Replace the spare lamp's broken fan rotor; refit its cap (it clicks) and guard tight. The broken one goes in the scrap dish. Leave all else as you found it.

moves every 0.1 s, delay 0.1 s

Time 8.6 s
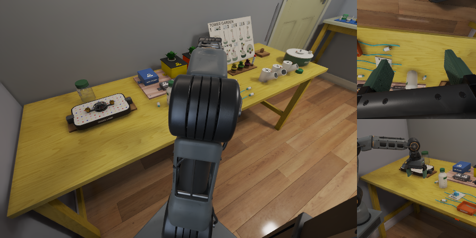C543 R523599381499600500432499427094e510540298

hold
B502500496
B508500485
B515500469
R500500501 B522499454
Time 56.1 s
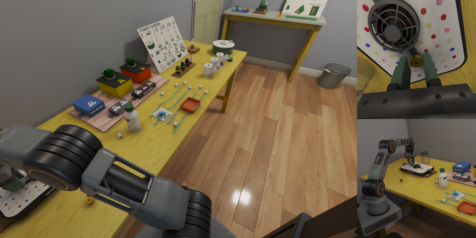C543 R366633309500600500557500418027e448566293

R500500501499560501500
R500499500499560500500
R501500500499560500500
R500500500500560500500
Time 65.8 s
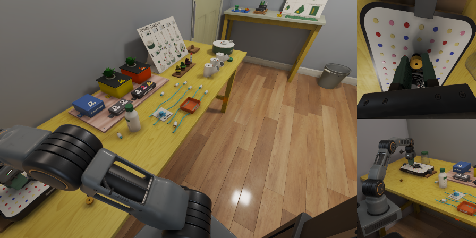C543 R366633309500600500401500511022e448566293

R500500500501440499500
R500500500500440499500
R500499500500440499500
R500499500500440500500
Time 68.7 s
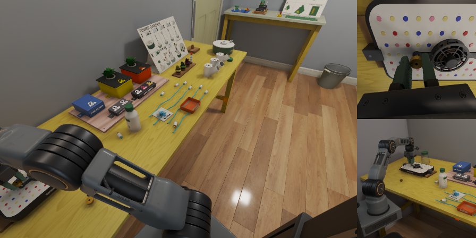C543 R366631309500600500535500594022e448566293

R505490497500522500500
R510492495500542500500
R513495492500552500500
R514498492500553500500
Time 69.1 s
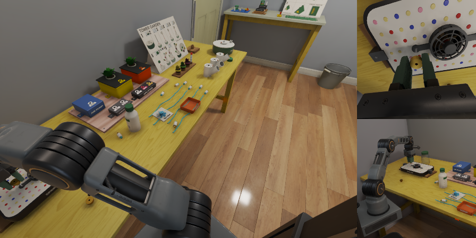C543 R368627308500600500563500578022e450563292

R514503492500553500500
R513508493500553500500
R509512495499553500500
R505514497499550501500
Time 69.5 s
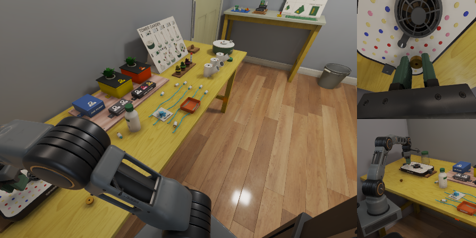C543 R374628304500600500600500509022e455558290

R502513499500534500500
R501510499500516500500
R500506500500505500500
hold
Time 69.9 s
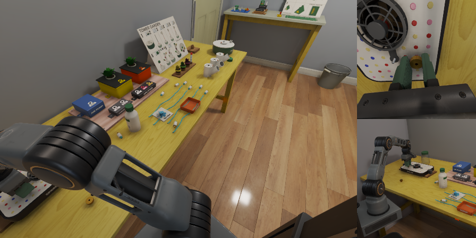C543 R376634303500600500591500459022e455558290

R500500500500500500500
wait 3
R500501500
hold
hold
R500501500500500500510
R500501500500500500509
hold
hold
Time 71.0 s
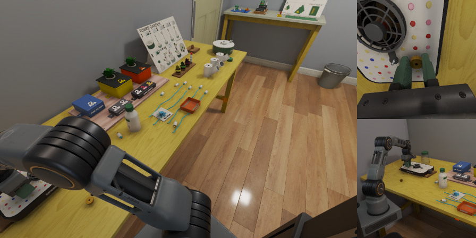C543 R376634303500600500591500458022e455558290

hold
hold
R500496501500505500500
R500489501500513500500
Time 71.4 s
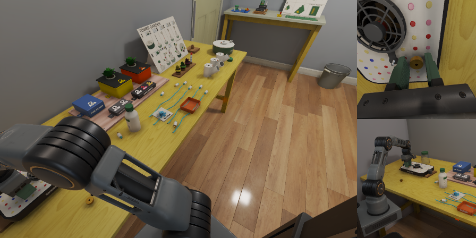C543 R376634303500600500590500457031e455558290

R499484506500525500500
R499483513500541500500
R499488520500551500500
R498493524500554501500
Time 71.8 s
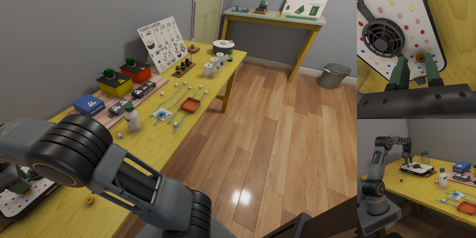C543 R375628307500600500561500420031e456558291

R498498525500555501500
R498501526500555500500
R498505523500551500500
R499509517500543500500
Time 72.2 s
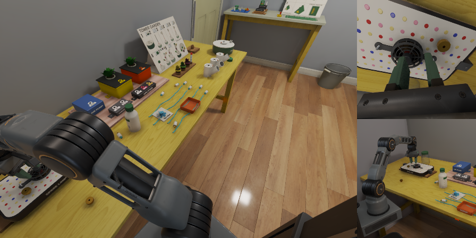C543 R374627318500600500483500401031e454560295

R499511511500530501500
R500511505500514501500
R500509501
hold
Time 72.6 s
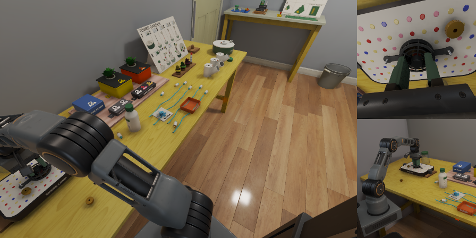C543 R374632322500600500449500414031e453562298

hold
hold
R500500499500500500480
hold
hold
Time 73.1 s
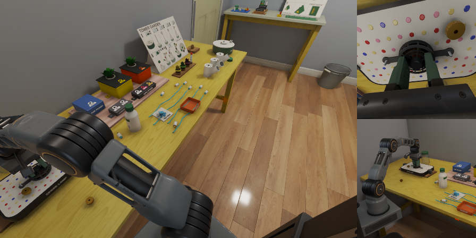C543 R374633322500600500449500414031e453562298

hold
hold
hold
R500498500
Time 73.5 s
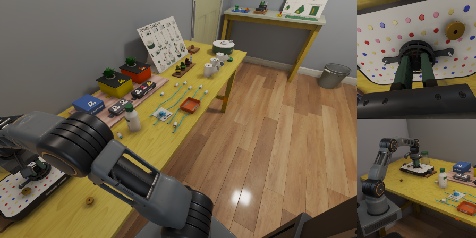C543 R374633322500600500449500414019e453562298

R500489500
R502480499
R510477494
R519480488
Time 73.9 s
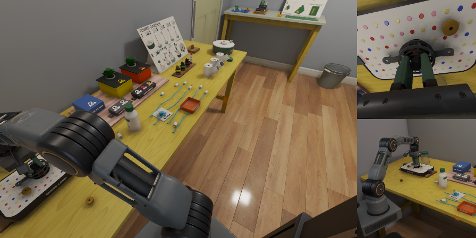C543 R375627321500600500449500414019e454561297

R530487480
R538495475
R542499472
R542501472
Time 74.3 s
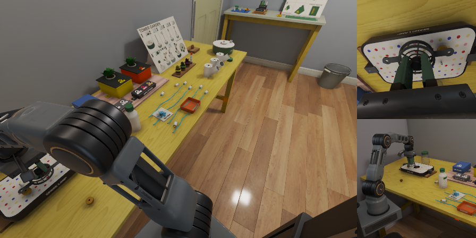C543 R388622312499600500449500414019e466551292

R539508474
R534517478
R520530486
R507538495
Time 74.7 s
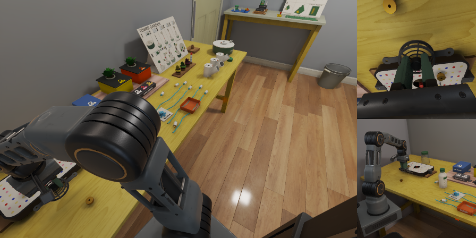C543 R404628302499600500449500414019e480543286

R500535500
R500524500
R500516500
R500510500
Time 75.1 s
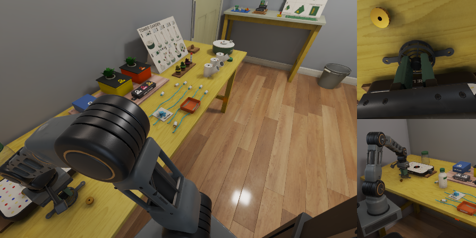C543 R405641302500600500449500414019e475545287

R500505500
hold
hold
R500500500
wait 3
R500500500500500500510
R500500500500500500507
hold
hold
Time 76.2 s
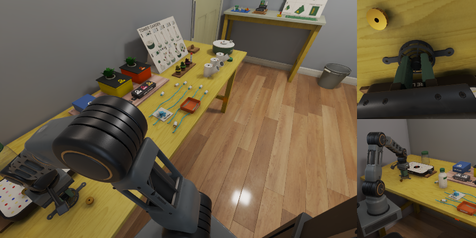C543 R405642302500600500449500414019e474546287

hold
hold
R500497500
R500491500
